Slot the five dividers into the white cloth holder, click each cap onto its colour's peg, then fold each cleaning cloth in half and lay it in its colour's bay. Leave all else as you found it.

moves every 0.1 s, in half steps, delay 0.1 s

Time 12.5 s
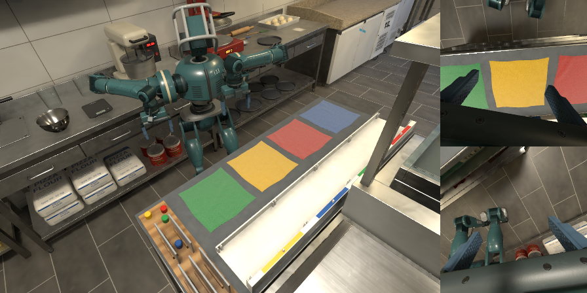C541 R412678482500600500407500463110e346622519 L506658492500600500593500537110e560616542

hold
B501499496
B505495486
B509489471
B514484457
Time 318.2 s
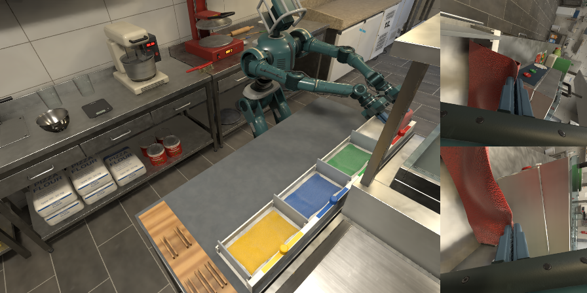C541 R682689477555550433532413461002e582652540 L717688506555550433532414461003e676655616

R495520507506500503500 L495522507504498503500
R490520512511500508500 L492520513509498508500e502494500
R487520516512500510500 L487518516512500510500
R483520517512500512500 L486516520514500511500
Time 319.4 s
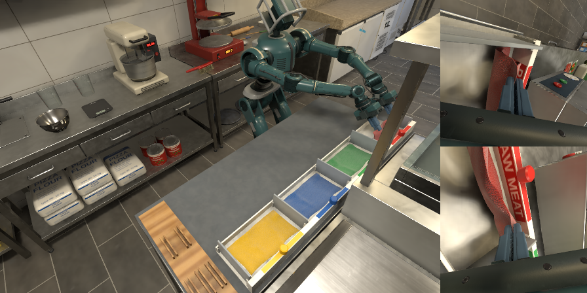C541 R675702486544573447546431444002e580652538 L709701515543573447546431444003e677655618

R487520516512500510500 L487520518511498508500
R485522516510500510500 L485520516511500508500
R487520516511500508500 L487522516512500510500
R487520516513500508500 L487522516512500510500
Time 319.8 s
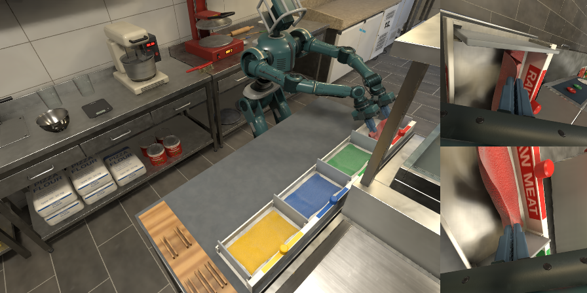C541 R672706490538580453551439439002e580653538 L706705518538579453551439439003e677656618

R487520516512500510500 L487522518513500508500
R487522518510500510500 L487522518513500508500
R487522518510500510500 L487520516510500510500
R485522516512500510500 L487520516510500510500
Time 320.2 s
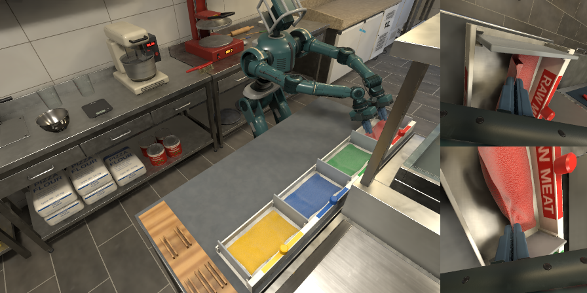C541 R669710493533586460554448434002e580655538 L703710522533586461555449434003e677657617

R487520516512500510500 L487520516512500510500
R487520514510500510500 L487520516512500510500
R487516514512500510500 L487518514512500510500
R489514514512500510500 L489514514513500508500
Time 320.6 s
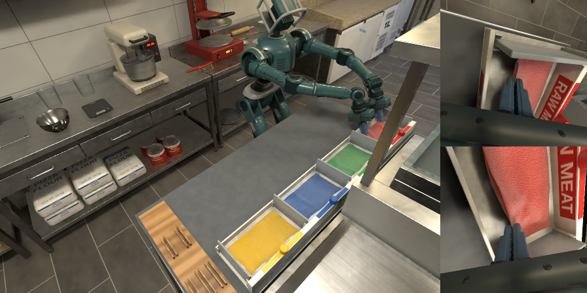C541 R666715496526591467558458430002e582656540 L701714525526591468558458430003e675658616

R492508513513500508500 L490510512513500508500
R492506509509500508500 L492506509509500508500
R495502503505500505500 L495502505505500505500
R499502504502500502514 L500500502502500502514
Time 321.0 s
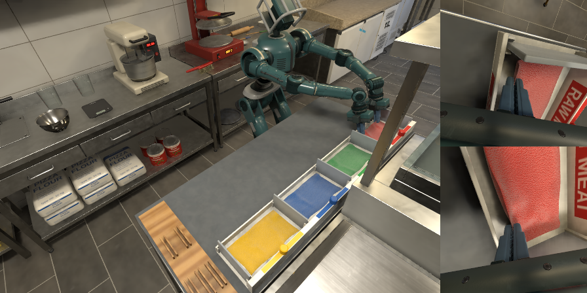C541 R664716499521594474560467427002e585656542 L699716527521594474560467427003e673658614

L500500500
hold
hold
hold
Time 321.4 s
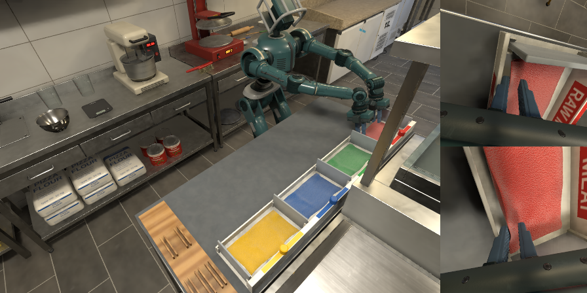C541 R664716499521595475560467427016e585656542 L699716527520595475560468427017e673658614

hold
hold
hold
R498500498
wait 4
R498486502 L497488504
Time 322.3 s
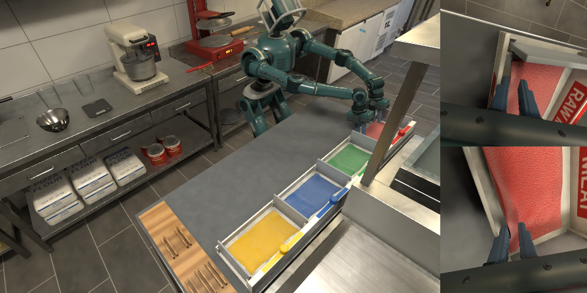C541 R664716499521595475560467427016e584656542 L699716527520595475560468427017e673658614

R493472505 L495472505
R490456508 L494456509
R488448512 L490446512
R485444518 L487444518502500500500
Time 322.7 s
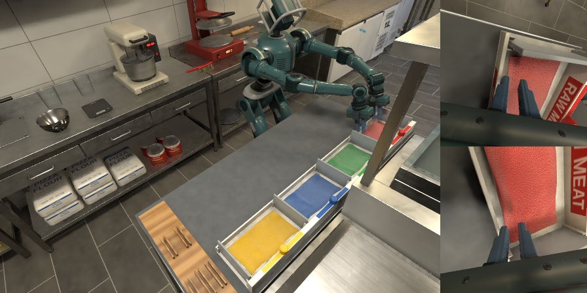C541 R663708500521594475560467427016e581652538 L697708529520595475560467427017e676654617

R482446521502500502500 L484446522504500501500
R477450524503500505500 L481448525504500503500
R477452526505500505500 L479450527504500503500
R473454528505500505500 L478454531505500505500
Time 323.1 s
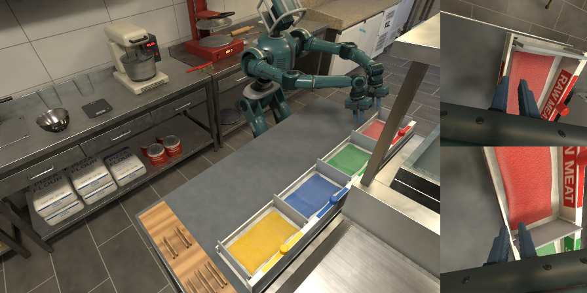C541 R659697505519595476561470426016e575646535 L693697534519595477561470427017e681649621

R470458531505500505540 L476456534507500505540
R466464532507500505540e472474487 L475464540507500505540
R461470536509500506540e470476486 L473470546507500505540
R457474537509500508540 L473476550509500508540
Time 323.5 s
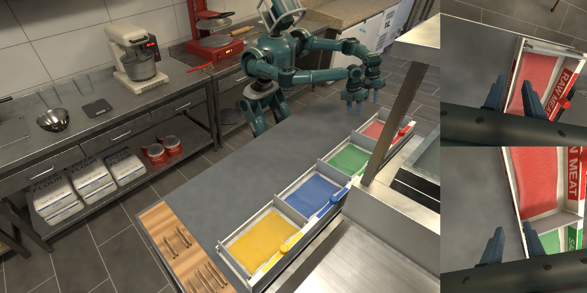C541 R652689512516597481562475425040e569641532 L688689542516597481562475425038e685645626

R453478538508500510540 L473478550511500508540
R453478538511500508540 L472478552511500508540
R453478538511500508540 L472478552511500508540
R454478539509500508540 L472478552509500508540e515482527
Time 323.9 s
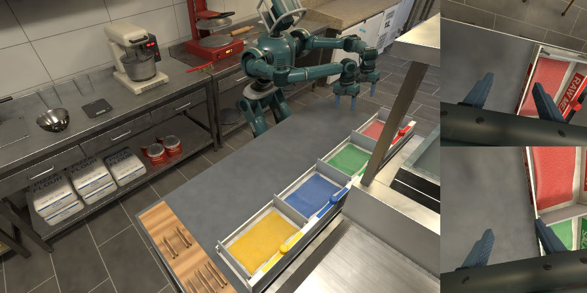C541 R642685520511599488563484424076e562638529 L682684553510599488563484424074e689644632

R454478539509500508534 L472478552509500508536e515484529
R455478537511500508500 L474478554511500508500
R455478537510500510500 L472478552511500508500
R455478537508500510500 L472478552511500508500
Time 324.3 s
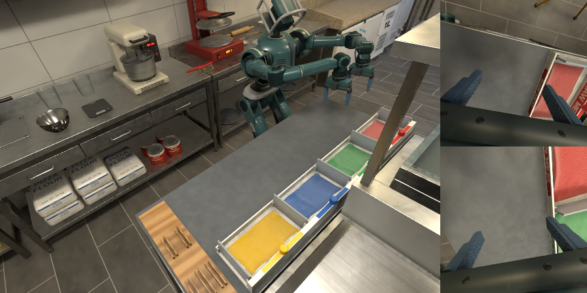C541 R633680528505600494563492423110e557637528 L676680563505600494564492423110e691641637

R455478537509500508500 L475478550509500508500e510486522
R462482532507500505500 L478482543507502507500e508474524
R471488523505500505500 L484486532507500505500e504468521
R486494512503500505500 L491494519e502480513
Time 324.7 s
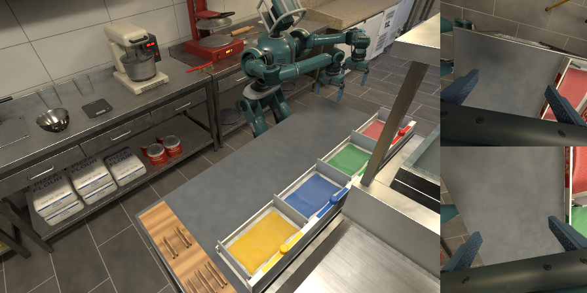C541 R625676534501600499563498423110e552635527 L671676572500600499564499423110e693636642

hold
hold
L500500498
R500500500
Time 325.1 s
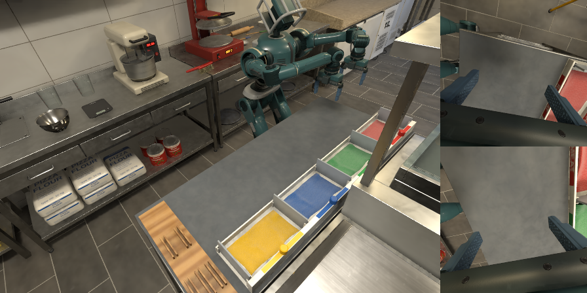C541 R625676535500600500563500423110e552635527 L671675573500600500564500423110e693635643

hold
hold
hold
hold
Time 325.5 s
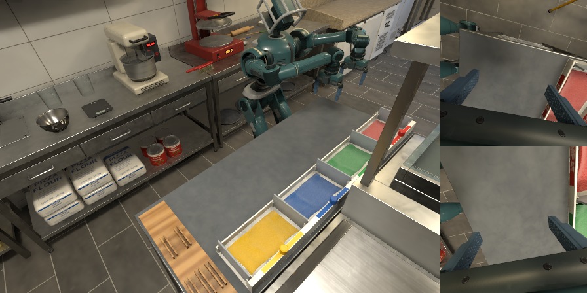C541 R624676535500600500563500423110e552635527 L671675573500600500564500423110e693635643

hold
hold
hold
hold
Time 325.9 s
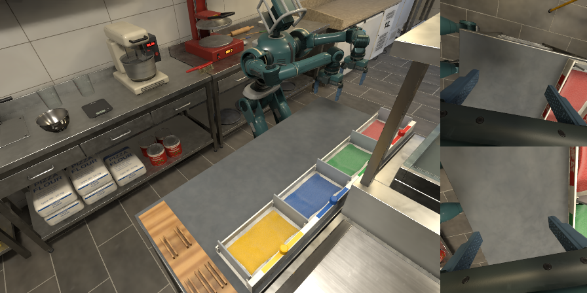C541 R624676535500600500563500423110e552635527 L671675573500600500564500423110e693635643

done
